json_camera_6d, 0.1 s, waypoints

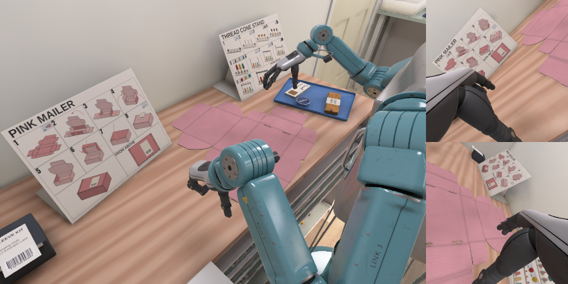R 260 -213 1085, -10 77 64, -98 4 -20, 96, tips 15 -12 123, 21 106 124, 4 106 125. L -12 127 647, 0 76 66, 74 44 -51, 72, tips 15 12 123, 15 -105 124, 6 -44 75. Base. Camera 698, 0 -76 -65
{"right": {"position": [0.260, -0.213, 1.085], "rotation": [0.183, 0.642, -0.744, -0.978, 0.042, -0.205], "gripper": 0.096, "thumb": [0.015, -0.012, 0.123], "index": [0.021, 0.106, 0.124], "middle": [0.004, 0.106, 0.125]}, "left": {"position": [-0.012, 0.127, 0.647], "rotation": [0.676, -0.485, 0.554, 0.737, 0.440, -0.513], "gripper": 0.072, "thumb": [0.015, 0.012, 0.123], "index": [0.015, -0.105, 0.124], "middle": [0.006, -0.044, 0.075]}, "base": [0.000, 0.000, 0.000]}

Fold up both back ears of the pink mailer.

{"right": {"position": [0.260, -0.213, 1.085], "rotation": [0.183, 0.642, -0.744, -0.978, 0.041, -0.205], "gripper": 0.096, "thumb": [0.015, -0.012, 0.123], "index": [0.019, 0.106, 0.124], "middle": [0.004, 0.091, 0.125]}, "left": {"position": [-0.012, 0.126, 0.647], "rotation": [0.676, -0.485, 0.554, 0.737, 0.440, -0.513], "gripper": 0.072, "thumb": [0.015, 0.012, 0.123], "index": [0.015, -0.106, 0.124], "middle": [0.006, -0.043, 0.074]}, "base": [0.000, -0.001, 0.000]}
